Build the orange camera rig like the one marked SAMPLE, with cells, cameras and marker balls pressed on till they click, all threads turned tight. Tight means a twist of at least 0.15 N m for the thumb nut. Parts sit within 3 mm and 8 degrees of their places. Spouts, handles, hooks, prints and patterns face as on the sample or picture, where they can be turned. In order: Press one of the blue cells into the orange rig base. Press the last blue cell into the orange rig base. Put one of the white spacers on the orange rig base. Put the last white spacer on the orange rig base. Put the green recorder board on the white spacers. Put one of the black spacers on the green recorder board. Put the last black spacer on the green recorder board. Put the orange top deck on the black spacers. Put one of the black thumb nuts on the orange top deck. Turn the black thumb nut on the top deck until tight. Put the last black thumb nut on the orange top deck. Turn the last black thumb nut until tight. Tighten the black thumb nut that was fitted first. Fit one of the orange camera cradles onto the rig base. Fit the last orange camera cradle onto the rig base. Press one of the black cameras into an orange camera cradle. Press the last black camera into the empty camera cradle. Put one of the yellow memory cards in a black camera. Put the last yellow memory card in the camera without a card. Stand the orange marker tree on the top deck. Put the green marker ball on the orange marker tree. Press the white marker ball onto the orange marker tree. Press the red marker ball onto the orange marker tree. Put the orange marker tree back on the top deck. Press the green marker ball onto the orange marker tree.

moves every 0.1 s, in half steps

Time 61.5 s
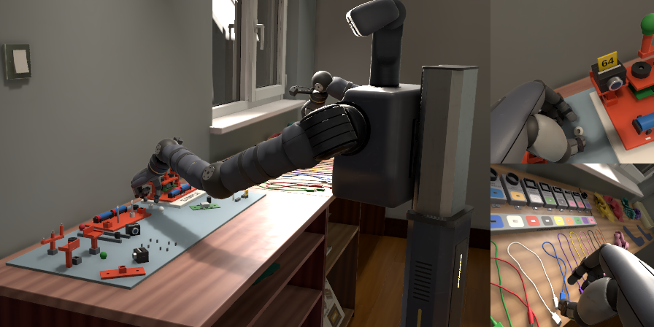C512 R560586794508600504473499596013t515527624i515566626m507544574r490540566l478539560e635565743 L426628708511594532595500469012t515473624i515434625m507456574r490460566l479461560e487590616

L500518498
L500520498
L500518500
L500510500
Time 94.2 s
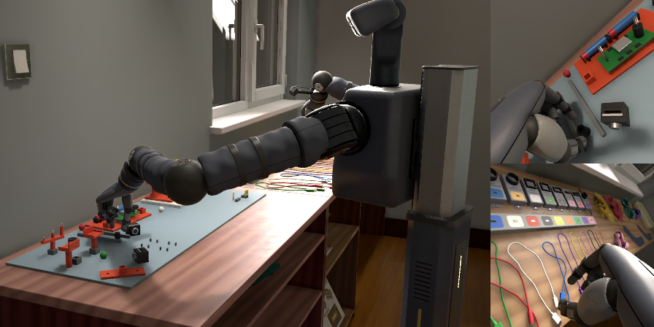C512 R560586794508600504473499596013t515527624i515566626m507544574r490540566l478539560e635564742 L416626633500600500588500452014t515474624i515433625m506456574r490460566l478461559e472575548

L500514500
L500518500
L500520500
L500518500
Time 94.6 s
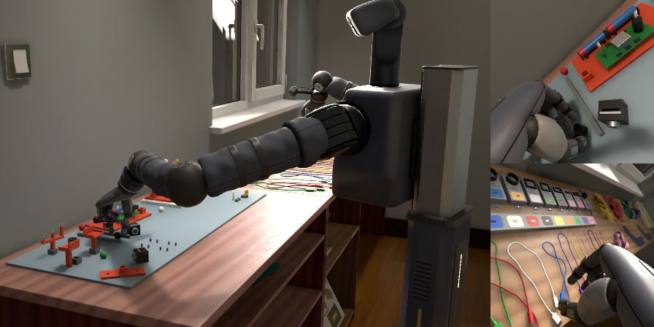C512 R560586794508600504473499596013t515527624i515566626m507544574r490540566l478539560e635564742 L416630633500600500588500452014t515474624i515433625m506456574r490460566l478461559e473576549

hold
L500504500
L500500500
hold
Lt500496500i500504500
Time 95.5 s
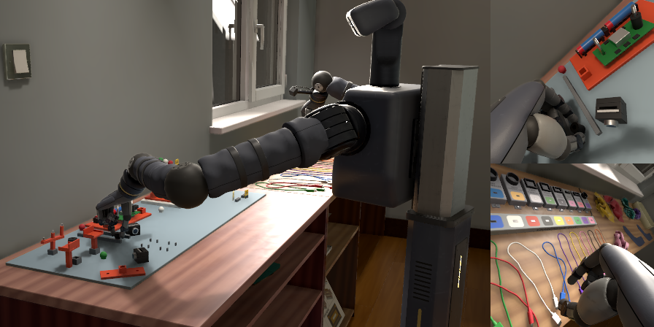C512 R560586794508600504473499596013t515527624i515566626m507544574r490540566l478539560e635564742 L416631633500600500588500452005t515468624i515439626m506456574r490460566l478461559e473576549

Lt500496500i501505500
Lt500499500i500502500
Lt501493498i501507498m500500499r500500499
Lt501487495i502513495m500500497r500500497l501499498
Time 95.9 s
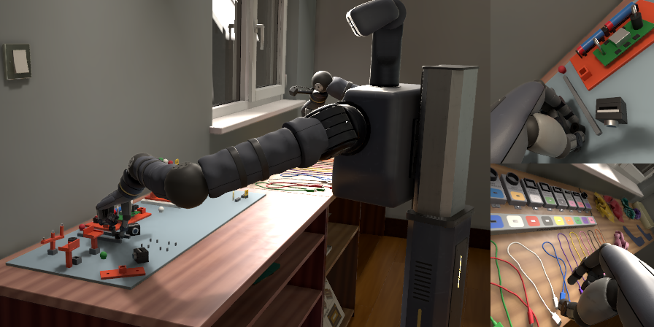C512 R560586794508600504473499596013t515527624i515566626m507544574r490540566l478539560e635564742 L416631633500600500588500452003t515467625i516440626m506456574r490460566l478461559e473576549

Lt502483494i503517493
Lm500500497r500500497l501499497
Lt501483494i503517494m500500497r500500497
Lm500500497l500500498
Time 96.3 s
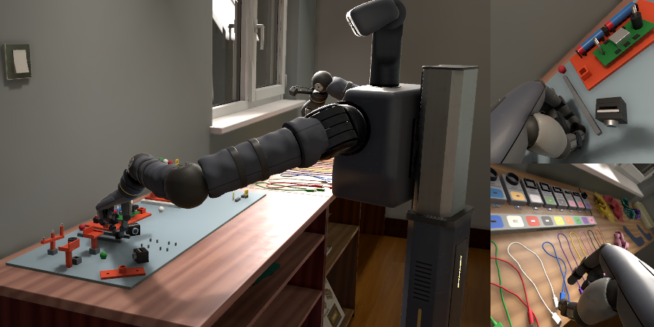C512 R560586794508600504473499596013t515527624i515566626m507544574r490540566l478539560e635564742 L416631633500600500588500452001t515465624i517442625m506456570r490460561l479460556e473576549

Lm500500497r500500497l500500498
hold
L500498500t502483494m500500497r500499497l500499498
L499490506
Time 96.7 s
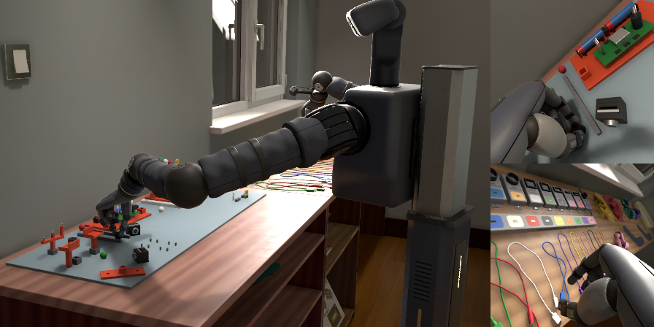C512 R560586794508600504473499596013t515527624i515566626m507544574r490540566l478539560e635564742 L416631634500600500588500452001t515465624i517442626m506456567r490459558l479459553e473576549

L496476516m500500497l500499498
L494456531500498500500m500500497r499499498l500499498
L490440547
L485434569500498500500
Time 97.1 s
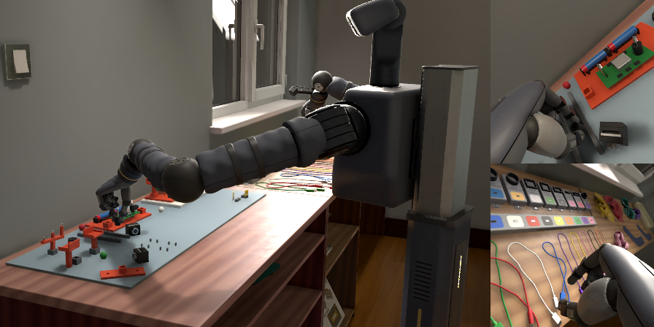C512 R560586794508600504473499596013t515527624i515566626m507544574r490540566l478539560e635564742 L414621641500600500588500453001t515465624i517442626m507456563r490458556l478458551e471575554

L483436585500496500500t503483494m500499499r500498499
L482454592e484484595
L482476588500498502500e490486593
L487498571500498502500e496492578
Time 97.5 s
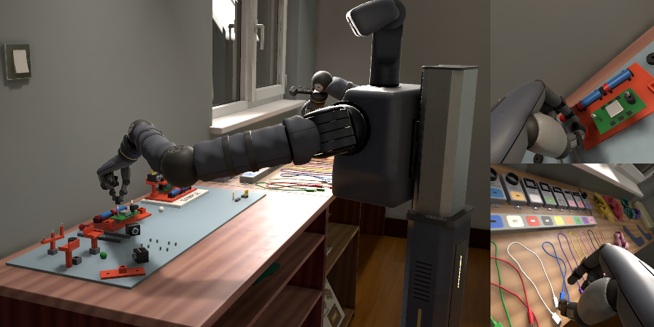C512 R560586794508600504473499596013t515527624i515566626m507544574r490540566l478539560e635564742 L411613660500600500589500455002t516465624i517442626m507455563r490457556l478458551e467572574

L491508551
L495508526500498500500
hold
hold
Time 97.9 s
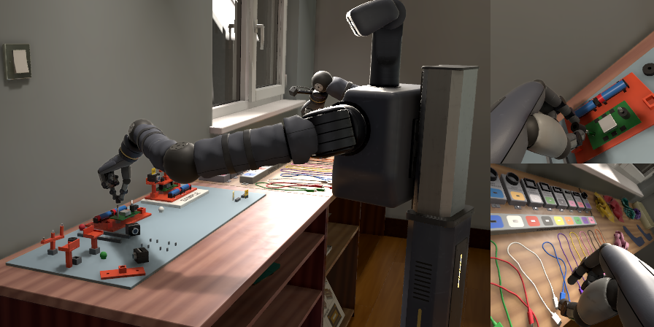C512 R560586794508600504473499596013t515527624i515566626m507544574r490540566l478539560e635564742 L410614665501600500590499456002t516465624i517442626m507455563r490457556l478458551e467572582

L500500498
L500502500502500502500
L500502500501500508500
L500504498502500512500
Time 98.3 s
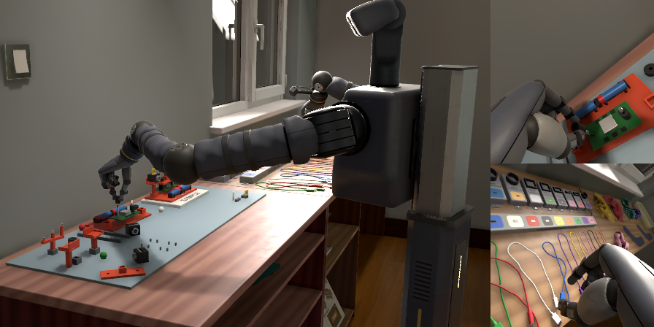C512 R560586794508600504473499596013t515527624i515566626m507544574r490540566l478539560e635564743 L410615665497600500590503456002t516465624i517442626m507455563r490457556l478458551e468572581

L500506498503500510500
L500510498
L500512500
L500512500
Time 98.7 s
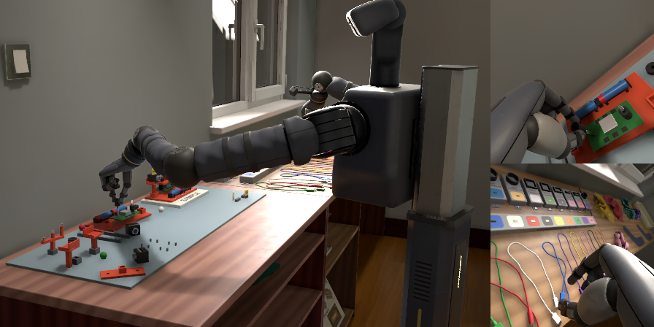C512 R560586794508600504473499596013t515527624i515566626m507544574r490540566l478539560e635564743 L410617665493600501590507456002t516465624i517442626m507455563r490457556l478458551e468574579

L500512500
L500512500
L500512500
L500510500
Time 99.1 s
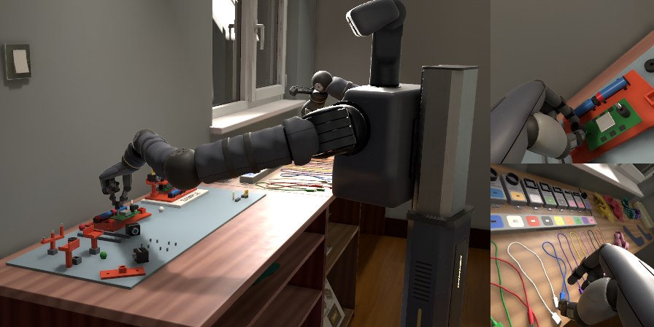C512 R560586794508600504473499596013t515527624i515566626m507544574r490540566l478539560e635564743 L409619665493600502590507456002t516465624i517442626m507455563r490457556l478458551e468575579

L500512500
L500516500
L500520498
L500522500
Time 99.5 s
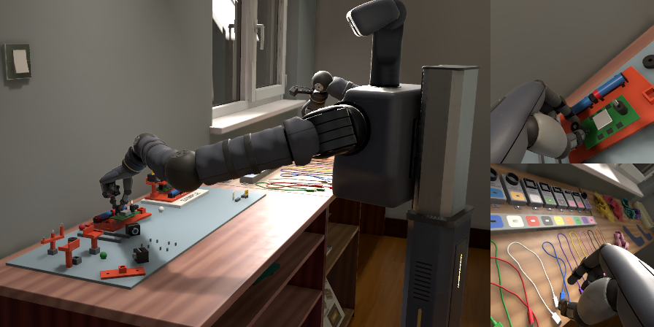C512 R560586794508600504473499596013t515527624i515566626m507544574r490540566l478539560e635564742 L410622665493600501590506456002t516465624i517442626m507455563r490457556l478458551e469576579

L500510500
L500508500500500500500
L500510500
L500512500
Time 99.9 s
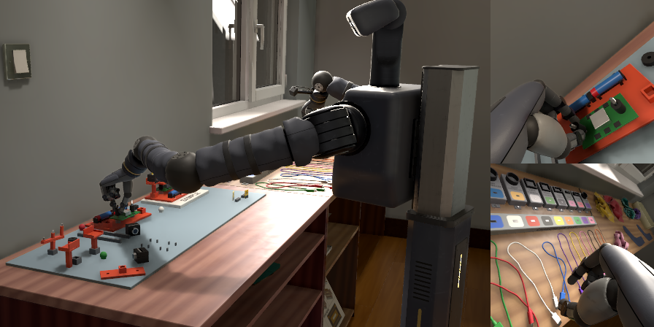C512 R560586794508600504473499596013t515527624i515566626m507544574r490540566l478539560e635564742 L410624665493600501590506456002t516465624i517442626m507455563r490457556l478458551e469577580

L500512498
L500512498
hold
Lt502484495i502517493
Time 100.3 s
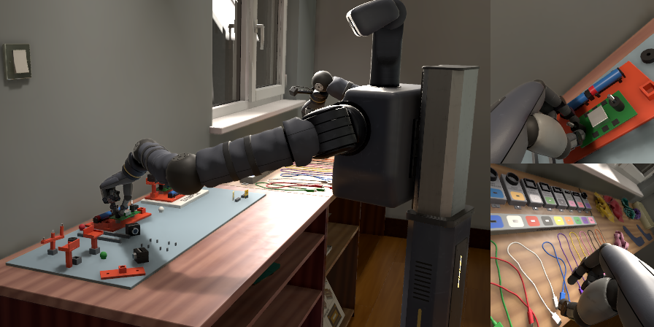C512 R560586794508600504473499596013t515527624i515566626m507544574r490540566l478539560e635564743 L410626665493600501590507456002t516465624i517442626m507455563r490457556l478458551e469578580

hold
hold
hold
L500502500t501492497i501509497
L500500500t500500499i501500500
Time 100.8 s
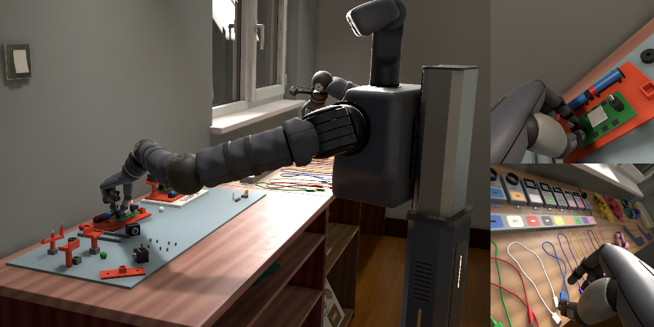C512 R560586794508600504473499596013t515527624i515566626m507544574r490540566l478539560e635564742 L410626665493600501590506456002t516466624i516442626m507455563r490457556l478458551e469578580

Lt500502500i500499500
Lt500503500i500497500
Lt500503500i499497499
L500498498t500507500i499492499m500500502r500501502l500501501
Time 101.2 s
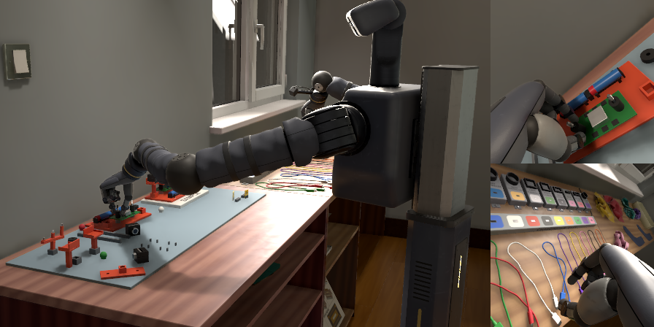C512 R560586794508600504473499596013t515527624i515566626m507544574r490540566l478539560e635564743 L410626665494600501590506456007t516469624i516438625m507455563r490457556l478458551e469578580

L500488498t499505500i499493500m500503504r500504504l500500503
L500476498m500500505r500501505l500501503
L501458494502502500500m500500506r500501503l501502506
L504446484502504498500m500500503r500499505
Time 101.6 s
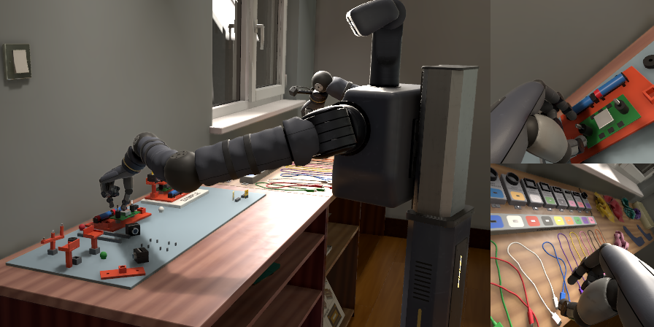C512 R560586794508600504473499596013t515527624i515566626m507544574r490540566l478539560e635564743 L410619664494600502589507455014t515473624i515432625m507456569r490459561l478460556e468576578

L510446457506510497500m500500502l500500503
L515454429509518493500t500501500m500500502l500500502e498478405
L521470398513526490500r500500502
L526480378516532486500m500500502
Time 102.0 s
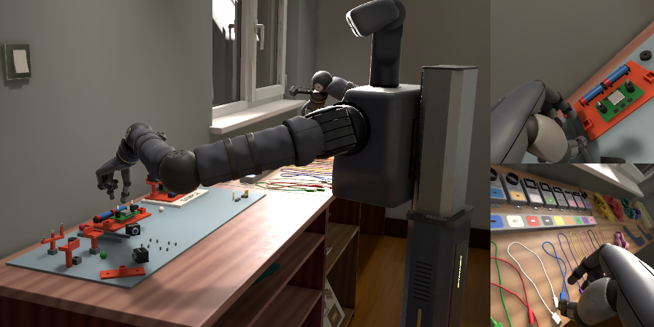C512 R560586794508600504473499596013t515527624i515566626m507544574r490540566l478539560e635565743 L414611647500599510582506443015t515474624i515432625m507456571r490459565l478460559e468572560

L529488367516534482500m500500502r500501501
L529492367514536482500m500500502r500501501
L529500367514536482500m499500502
L529510369515534480500m499500502
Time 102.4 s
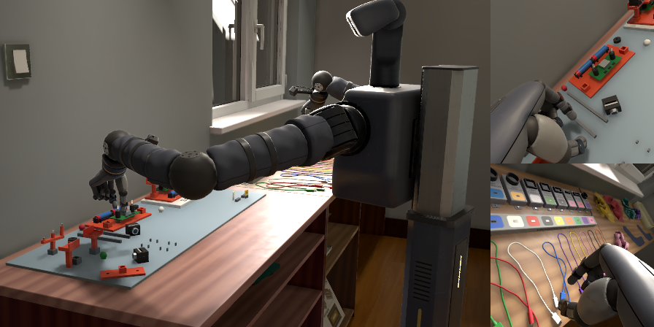C512 R560586794508600504473499596013t515527624i515566626m507544574r490540566l478539560e635565743 L420610623514598517568504427015t515474624i515432625m507457573r490460566l478461559e477567533

L527520370513534479500
L525530372511534479500m500500501
L524536374511534479500
L526540376509532477500
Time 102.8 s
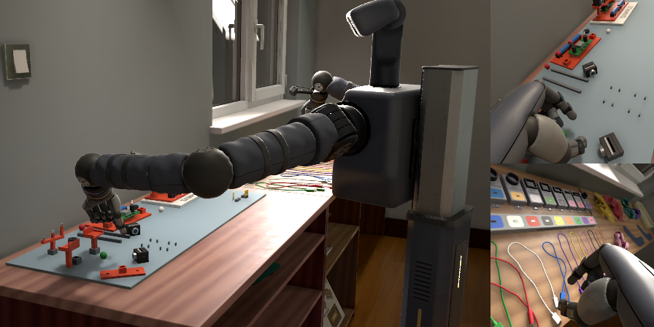C512 R560586794508600504473499596013t515527624i515566626m507544574r490540566l478539560e635565743 L427616593534592520546502411015t515474624i515432625m506457574r490460566l478461559e485563521

L525542388507528481500
L520546408504524484500
L514544435502518488500
L509540463501510492500
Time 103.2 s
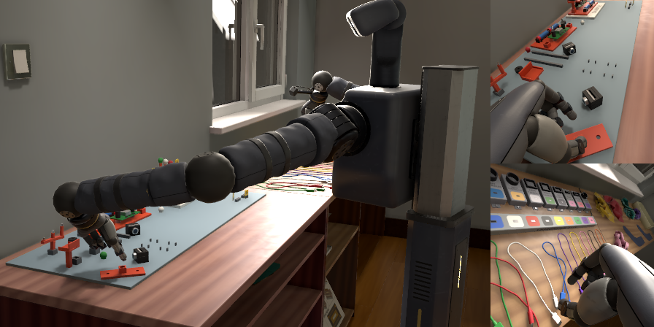C512 R560586794508600504473499596013t515527624i515566626m507544574r490540566l478539560e635565743 L431625576546587517532501405015t515474624i515432625m506457574r490460566l478461559e486565520

L504526484
L502510496498502498500
hold
hold
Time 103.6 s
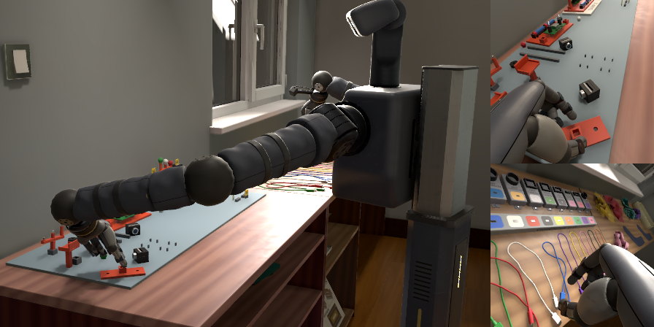C512 R560586794508600504473499596013t515527624i515566626m507544574r490540566l478539560e635565743 L432627575548587516531500405015t515474624i515432625m506457574r490460566l478461559e486567521

L500504500
L500508500
L500514500
L500516500
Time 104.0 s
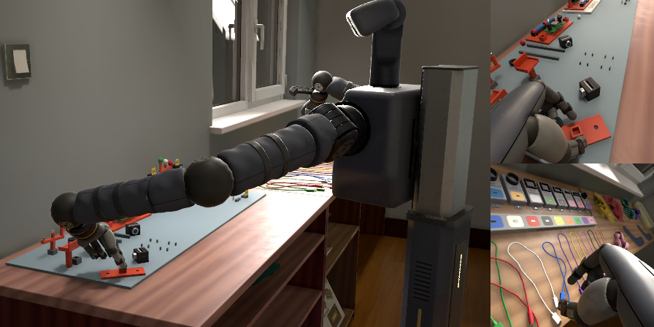C512 R560586794508600504473499596013t515527624i515566626m507544574r490540566l478539560e635565743 L432629575548586516531500405015t515474624i515432625m506457574r490460566l478461559e486567522

L500518500
L498518498e497502506
hold
L500502500
